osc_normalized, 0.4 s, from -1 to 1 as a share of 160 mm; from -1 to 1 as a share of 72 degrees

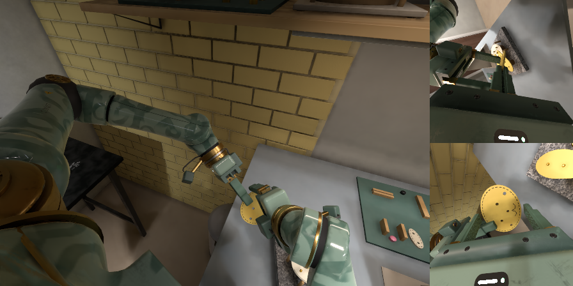R 392 133 167, 44 54 -72, -20 -72 -67, 92. L 381 174 172, -2 -79 -61, 44 54 -72, 2. Base. Head 40 41. Camera 117 54 604, 57 48 -66, 64 -77 0

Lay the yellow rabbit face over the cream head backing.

[0.010, 0.014, -0.022, 0.000, 0.000, 0.000, -0.67, 0.000, 0.000, 0.000, 0.000, 0.000, 0.000, 0.99, 0.000, 0.000, 0.000, 0.000, 0.000]
